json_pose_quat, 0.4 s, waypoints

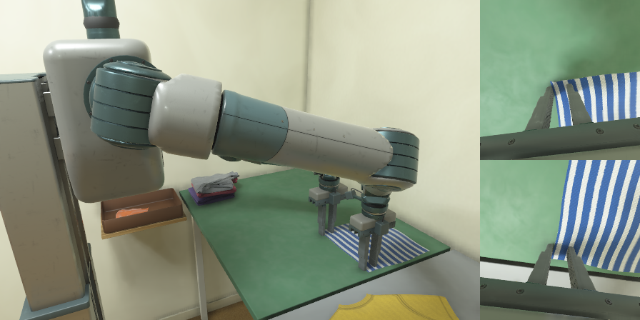R 686 -130 793, 0 0 -100, 100 0 0, 30. L 691 75 793, 1 0 -100, 100 0 1, 28. Base. Camera 33 -731 1414, 36 87 -33, 92 -39 -3
{"right": {"position": [0.686, -0.130, 0.793], "rotation": [0.001, 0.707, 0.707, -0.001], "gripper": 0.030}, "left": {"position": [0.691, 0.075, 0.793], "rotation": [0.002, 0.707, 0.707, 0.003], "gripper": 0.028}, "base": [0.000, 0.000, 0.000]}

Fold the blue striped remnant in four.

{"right": {"position": [0.689, -0.131, 0.791], "gripper": 0.021}, "left": {"position": [0.694, 0.075, 0.790], "rotation": [0.001, 0.706, 0.708, 0.003], "gripper": 0.021}}
